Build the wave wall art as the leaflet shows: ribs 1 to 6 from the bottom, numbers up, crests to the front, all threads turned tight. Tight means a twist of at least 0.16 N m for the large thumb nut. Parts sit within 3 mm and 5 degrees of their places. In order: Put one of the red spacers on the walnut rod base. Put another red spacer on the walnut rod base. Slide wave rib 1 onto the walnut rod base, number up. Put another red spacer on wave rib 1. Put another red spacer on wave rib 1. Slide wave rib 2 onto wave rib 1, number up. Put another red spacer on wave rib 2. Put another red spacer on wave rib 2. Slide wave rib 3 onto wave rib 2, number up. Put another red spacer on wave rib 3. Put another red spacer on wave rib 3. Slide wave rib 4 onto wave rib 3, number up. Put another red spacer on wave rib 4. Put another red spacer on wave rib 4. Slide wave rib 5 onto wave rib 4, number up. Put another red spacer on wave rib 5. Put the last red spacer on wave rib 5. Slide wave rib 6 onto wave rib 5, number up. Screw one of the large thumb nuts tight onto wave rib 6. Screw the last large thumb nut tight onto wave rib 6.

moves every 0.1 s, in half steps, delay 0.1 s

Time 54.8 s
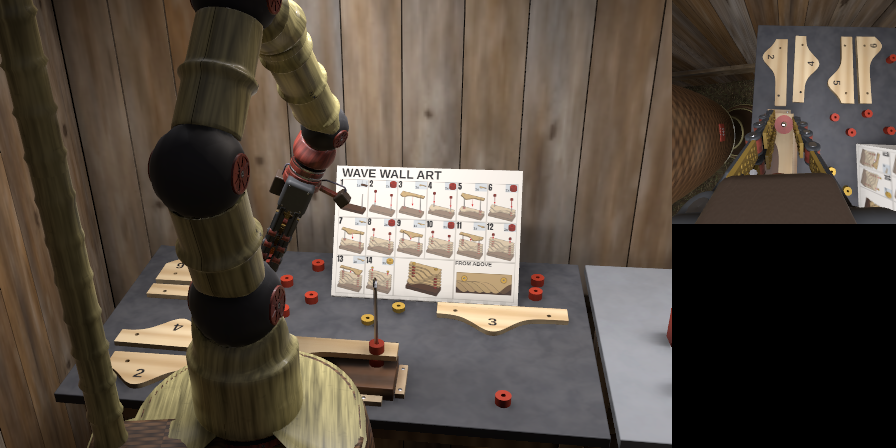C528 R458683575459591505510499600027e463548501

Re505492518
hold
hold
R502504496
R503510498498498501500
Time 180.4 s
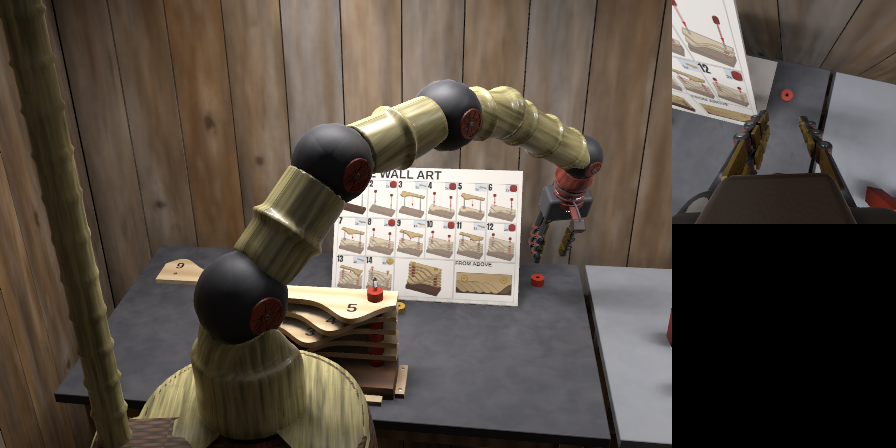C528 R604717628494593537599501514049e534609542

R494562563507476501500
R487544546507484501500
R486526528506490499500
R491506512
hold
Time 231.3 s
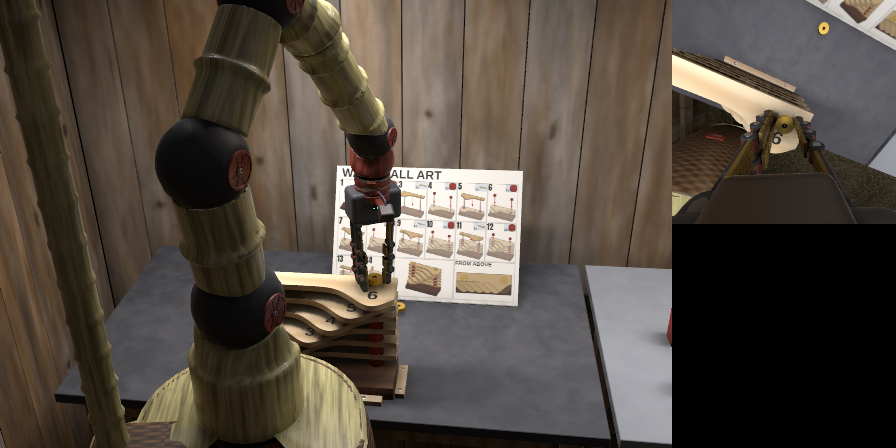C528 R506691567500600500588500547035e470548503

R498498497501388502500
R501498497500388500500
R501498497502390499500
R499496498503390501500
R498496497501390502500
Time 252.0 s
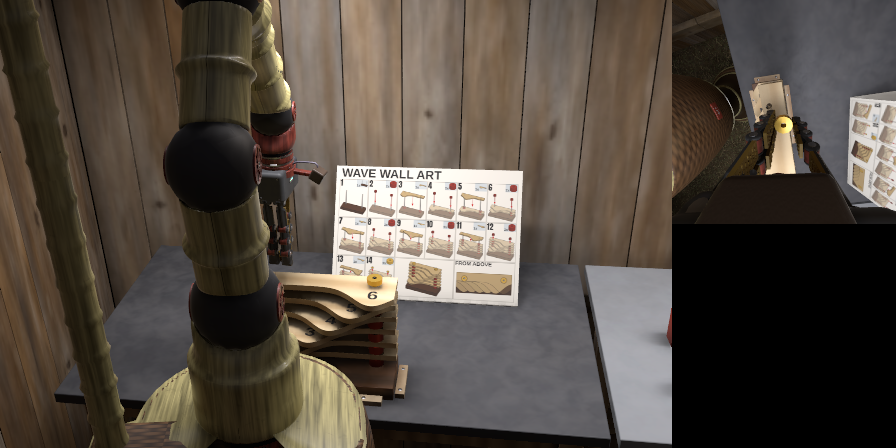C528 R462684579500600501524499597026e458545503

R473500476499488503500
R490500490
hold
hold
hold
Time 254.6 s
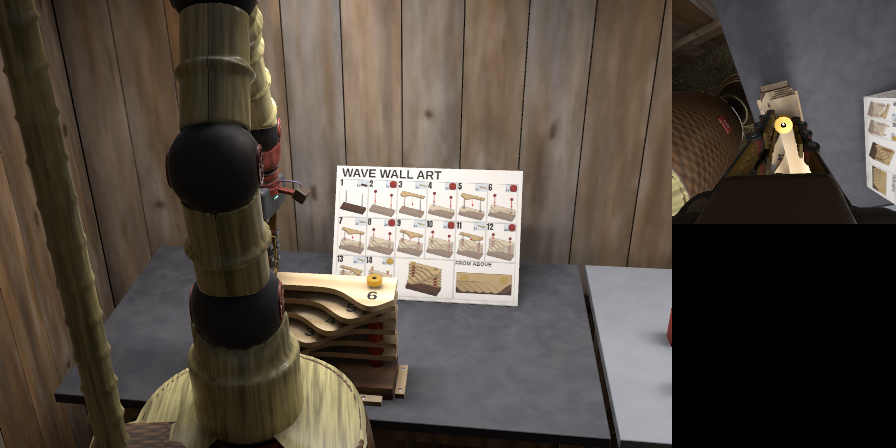C528 R457690576500600500552500585026e456546503

R500498500500612500500
R500498500500612500500
R500498500501612502500
R500498500500612500500
R498498501498612501500
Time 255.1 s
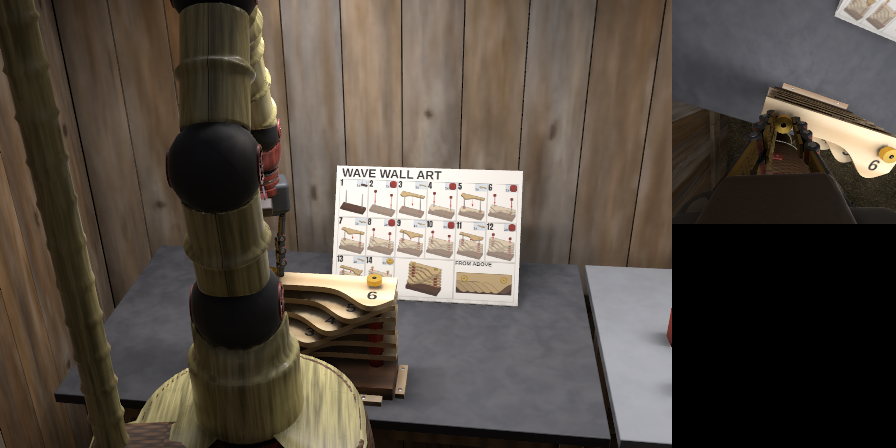C528 R457690576500600500600500509026e456546503

R498498501500612500500
R498498501500614500500
R499498498501614502500
R497498499500612500500
R498498501500612500500
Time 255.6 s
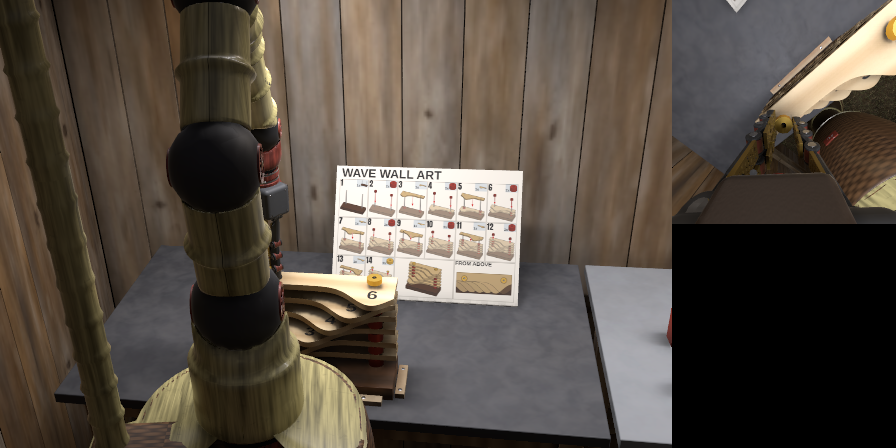C528 R457690576500600500549500413026e456546503

R498498501500612500500
R498498501500612500500
R500498500500612500500
R500498500500612500500
R500498500500612500500
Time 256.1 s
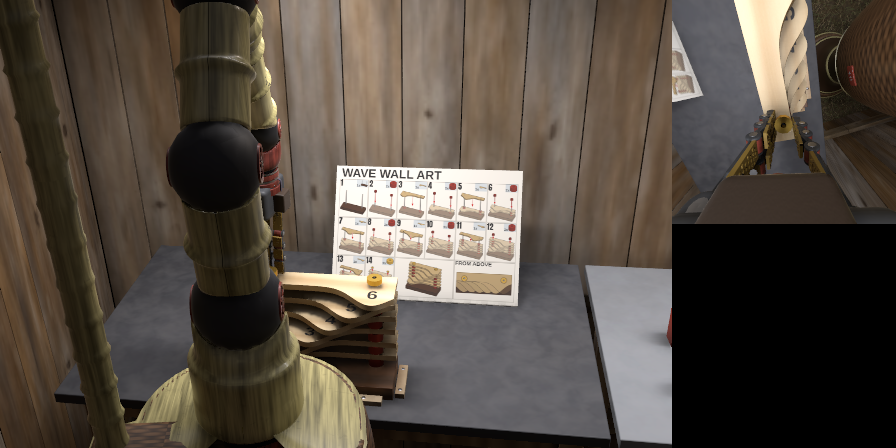C528 R456690576500600500459500409026e456546504

R500498500500602500500
R500498500500586500510
R500498500500552500509
hold
hold
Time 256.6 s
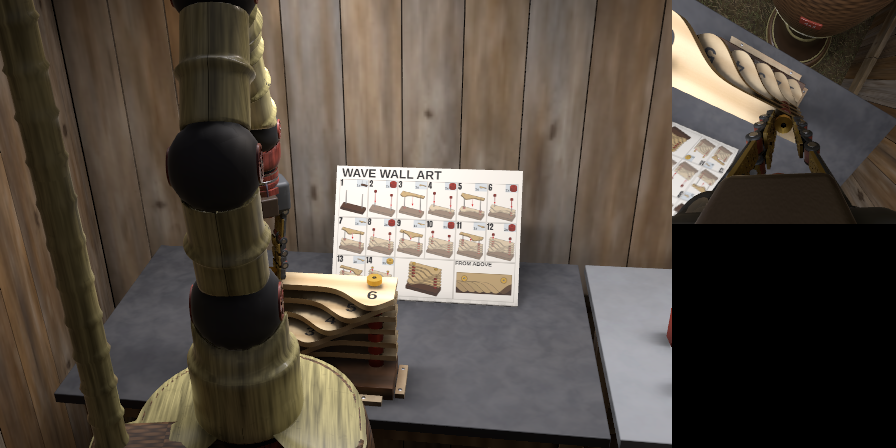C528 R456690576500600500406500467027e456546504

hold
hold
R502496496501498502500
R502498496501484502500
R503498498500466500500
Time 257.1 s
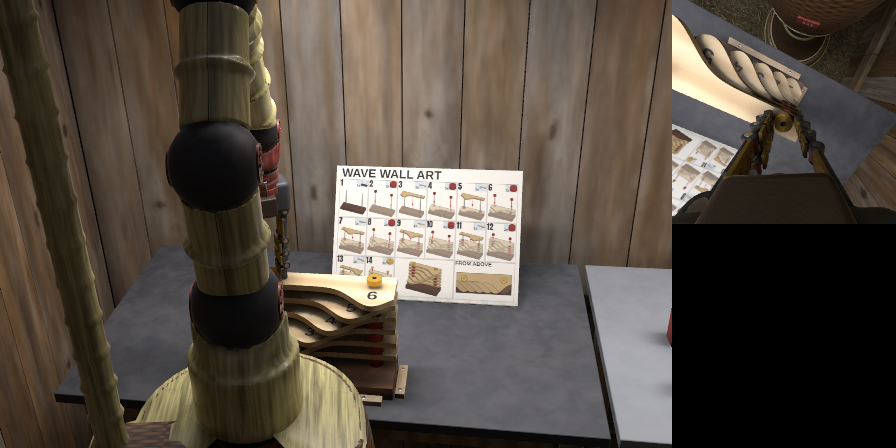C528 R456690576499600500406499467035e456546503

R502498499500434500500
R502496499500404500500
R501496497501392502500
R501496497503390501500
R502498496503388501500
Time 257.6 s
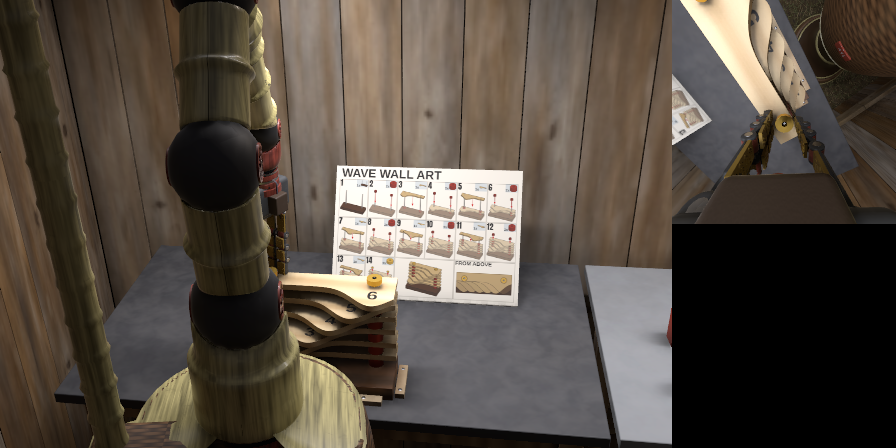C528 R456690576499600500447499415035e456546504

R503498498500388500500
R502498499500390500500
R502498499501390502500
R501496497501390502500
R502496496502390499500
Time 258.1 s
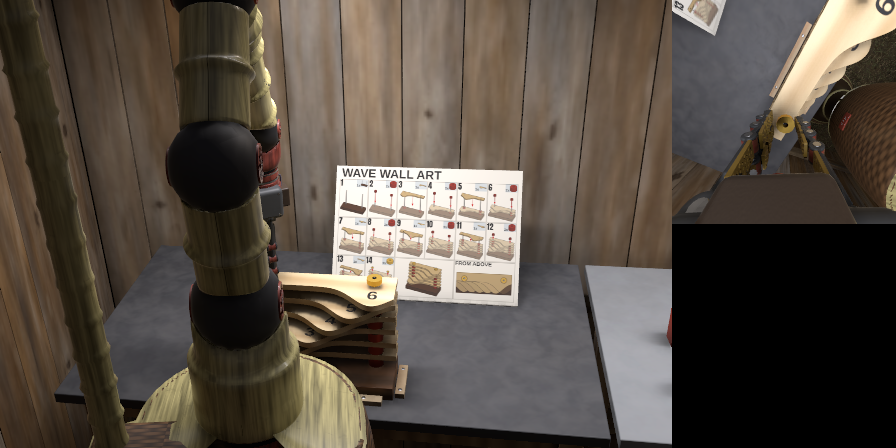C528 R456691576499600500546500411035e456546504

R503498498502388499500
R502498499501388502500
R502498499501390502500
R502498499502390499500
R502496496502390499500
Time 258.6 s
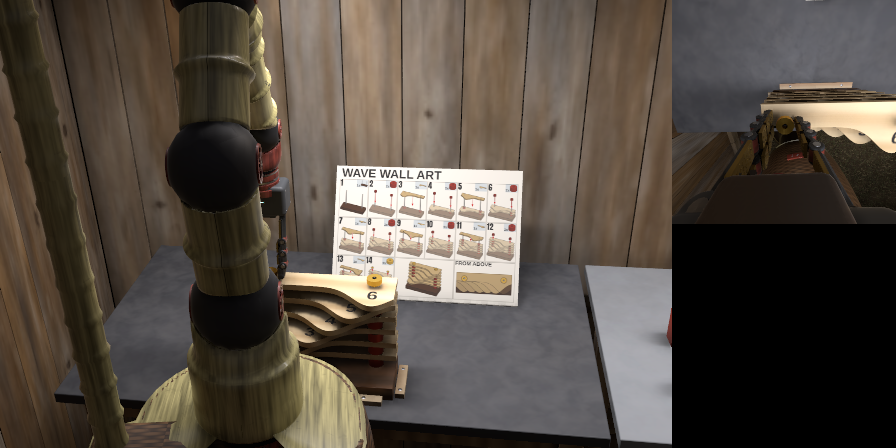C528 R456690576499600500600501495035e456546503

R502496496500390500500
R501498497501390502500
R502498499501388502500
R503498498502388499500
R502496499502390499500
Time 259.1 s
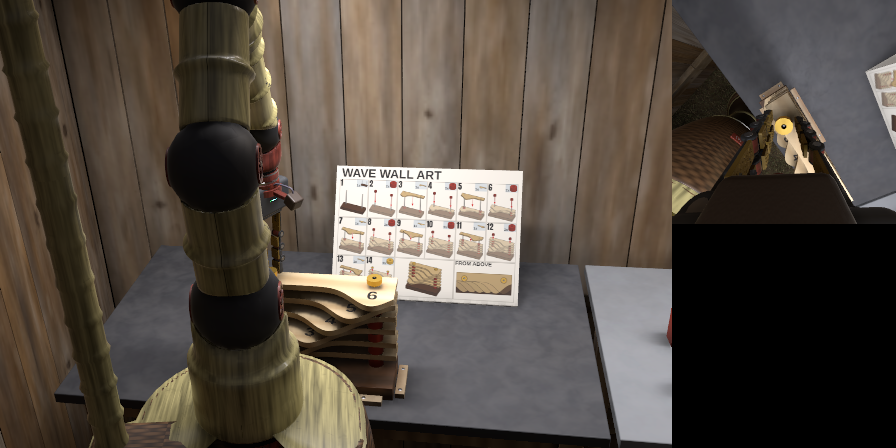C528 R456690576499600500545500589035e456546503

R501496497501390502500
R501498497501390502500
R503498498503390501500
R502498499502390499500
R501496497500394500500
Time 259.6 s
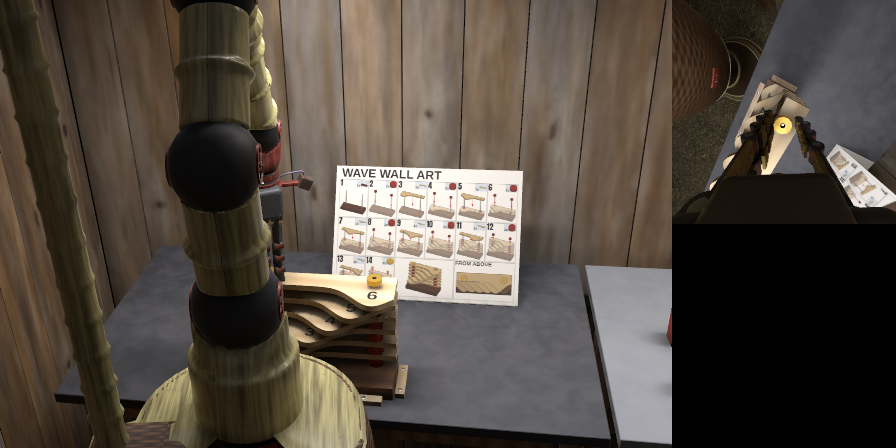C528 R456690576499600500456499590035e456546503

R501498497500406500500
R503498498501444502500
hold
R502496496500498500500
R501496497500500500483
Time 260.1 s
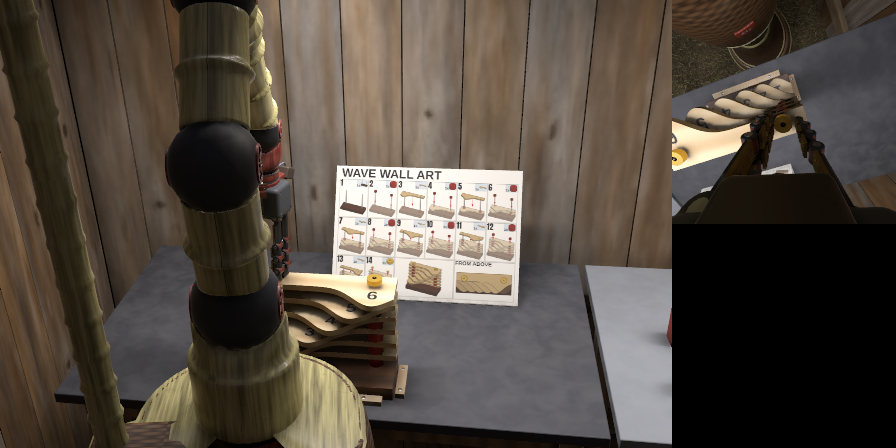C528 R456691576499600500410499544035e456546504

hold
hold
hold
hold
hold
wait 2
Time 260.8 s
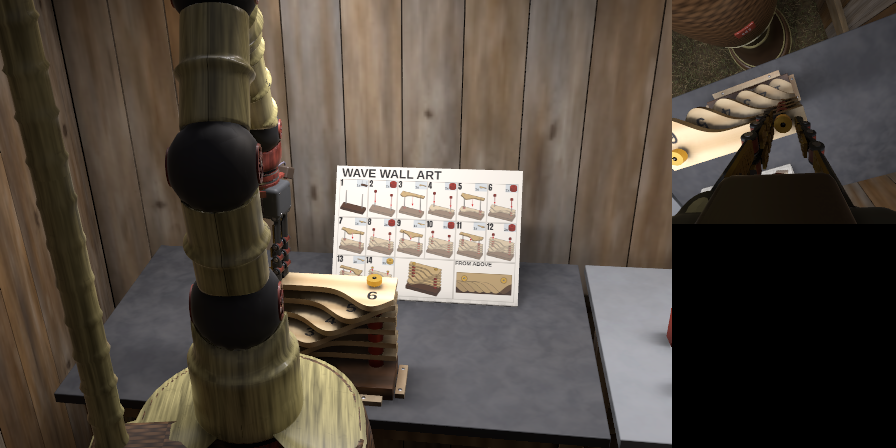C528 R456690576499600500410499544030e456546503

hold
hold
hold
hold
hold
